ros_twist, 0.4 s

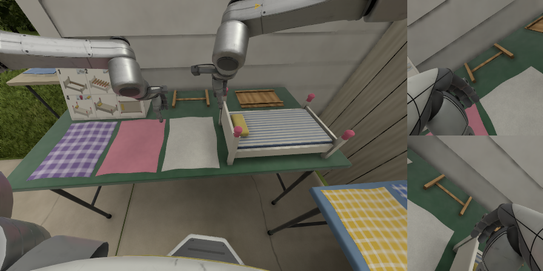R 611 3 249, 0 -7 -100, 99 12 -1, 62, tips 12 12 134, 25 89 136, 7 89 136, -11 90 131. L 585 228 184, 2 -9 -100, -99 -14 0, 62, tips 12 -12 134, 25 -89 136, 6 -90 135, -11 -91 131. Base. Head 6 48. Camera 134 11 569, 66 7 -75, 11 -99 0

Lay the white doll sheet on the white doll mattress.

right_twist: {linear: {x: 0.018, y: 0.065, z: -0.153}, angular: {x: -0.02, y: -0.01, z: 0.08}}
right_gripper: {position: 0.062}
right_thumb: {thumb_x: 0.000, thumb_y: 0.000, thumb_z: 0.000}
right_index: {index_x: 0.000, index_y: 0.000, index_z: 0.000}
right_middle: {middle_x: 0.000, middle_y: 0.000, middle_z: 0.000}
right_ring: {ring_x: 0.000, ring_y: 0.000, ring_z: 0.000}
left_twist: {linear: {x: 0.004, y: -0.001, z: -0.090}, angular: {x: 0.00, y: 0.01, z: 0.03}}
left_gripper: {position: 0.062}
left_thumb: {thumb_x: 0.000, thumb_y: 0.000, thumb_z: 0.000}
left_index: {index_x: 0.000, index_y: 0.000, index_z: 0.000}
left_middle: {middle_x: 0.000, middle_y: 0.000, middle_z: 0.000}
left_ring: {ring_x: 0.000, ring_y: 0.000, ring_z: 0.000}
cmd_vel: {linear: {x: 0.000, y: 0.000}, angular: {z: 0.000}}
head: {pan: 0.00, tilt: 0.00}
